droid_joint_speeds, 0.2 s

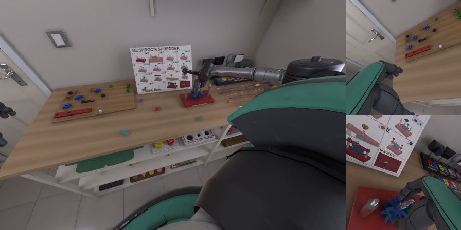R joints 71 82 -87 90 -130 53 -107, 486 -558 80, 4 1 -100, 68 -73 2, 31, tips 15 20 125, 25 66 126, 6 65 125, -10 41 63, -21 40 57. L joints 53 41 -30 118 44 -104 42, 486 189 279, 0 0 -100, -100 0 0, 96, tips 15 12 123, 21 -106 124, 4 -106 125, -13 -107 122, -28 -104 102. Torso joints 352. Base. Head -37 46. Camera 78 -49 529, 53 -42 -74, -60 -80 2

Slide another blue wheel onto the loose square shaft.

[-0.09, -0.06, -0.04, -0.07, -0.07, -0.11, 0.09, 0.83, 0.000, 0.000, 0.000, 0.000, 0.000, 0.000, 0.000, 0.000, 0.000, 0.000, 0.000, 0.000, 0.000, 0.000, 0.000, 0.00, 0.00, 0.00, 0.00, 0.00, 0.00, 0.00, 0.00, 0.000, 0.000, 0.000, 0.000, 0.000, 0.000, 0.000, 0.000, 0.000, 0.000, 0.000, 0.000, 0.000, 0.000, 0.000, 0.000, 0.000, 0.000, 0.00, 0.00, 0.00]
